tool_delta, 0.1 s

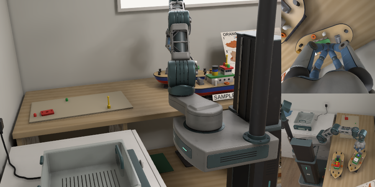R 181 355 1714, 0 100 0, -33 0 95, 11, tips 0 -15 158, 15 0 158, 0 15 158, -15 0 158. Base. Camera 557, -1 32 95, 100 4 0

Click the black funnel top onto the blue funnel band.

R470505506500499506489t500510495i486500492m500486492r514500492 B500500500
